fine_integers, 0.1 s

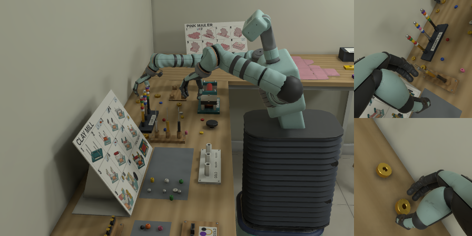R 762 -158 26, 0 0 -100, 97 26 0, 37, tips 13 15 105, 20 64 105, 5 64 106. L 452 361 228, 0 0 -100, -91 43 0, 40, tips 12 -13 104, 20 -66 105, 5 -66 105. Base. Camera 357 1729 783, 10 -90 -43, -99 -10 -2
76237,-15786,2555,-19097,-24942,-18,3694,1294,1469,10463,2031,6442,10534,512,6403,10553,45182,36060,22782,-16835,26510,37,4026,1248,-1298,10416,1978,-6576,10474,503,-6594,10513,0,0,0

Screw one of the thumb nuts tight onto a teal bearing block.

76193,-15661,1375,-19090,-24935,-25,2888,1294,1669,10463,2031,6242,10534,512,6203,10553,45214,36049,22790,-16833,26512,42,3988,1263,-1284,10396,1973,-6616,10468,500,-6605,10512,-3,4,-1
